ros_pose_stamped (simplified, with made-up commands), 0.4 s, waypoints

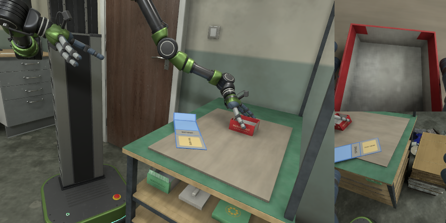R 402 -60 311, 60 62 -50, 72 -69 0, 126, tips 0 -75 146, 12 74 147, -12 74 147. L 572 618 51, 68 27 -68, 36 -93 0, 126, tips 0 74 146, 12 -73 147, -12 -73 147. Base. Camera 1111 -235 390, -77 55 -33, 55 83 9
right_pose: {position: {x: 0.4021, y: -0.0599, z: 0.3111}, orientation: {x: -0.797, y: -0.338, z: -0.461, w: 0.197}}
right_gripper: {position: 0.1261}
right_thumb: {thumb_x: 0.0000, thumb_y: -0.0749, thumb_z: 0.1456}
right_index: {index_x: 0.0115, index_y: 0.0736, index_z: 0.1467}
right_middle: {middle_x: -0.0115, middle_y: 0.0736, middle_z: 0.1467}
left_pose: {position: {x: 0.5719, y: 0.6178, z: 0.0508}, orientation: {x: -0.901, y: -0.170, z: -0.393, w: 0.075}}
left_gripper: {position: 0.1261}
left_thumb: {thumb_x: 0.0000, thumb_y: 0.0743, thumb_z: 0.1456}
left_index: {index_x: 0.0115, index_y: -0.0731, index_z: 0.1467}
left_middle: {middle_x: -0.0115, middle_y: -0.0731, middle_z: 0.1467}
base: {forward: 0.0000, left: 0.0000, turn_left: 0.000}

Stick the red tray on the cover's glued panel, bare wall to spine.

right_pose: {position: {x: 0.4022, y: -0.0599, z: 0.3110}, orientation: {x: -0.797, y: -0.338, z: -0.461, w: 0.197}}
left_pose: {position: {x: 0.5722, y: 0.6178, z: 0.0504}, orientation: {x: -0.902, y: -0.166, z: -0.392, w: 0.073}}
left_gripper: {position: 0.0921}
left_thumb: {thumb_x: 0.0000, thumb_y: 0.0575, thumb_z: 0.1458}
left_index: {index_x: 0.0115, index_y: -0.0527, index_z: 0.1470}
left_middle: {middle_x: -0.0115, middle_y: -0.0528, middle_z: 0.1470}
base: {forward: 0.0000, left: -0.0001, turn_left: 0.000}
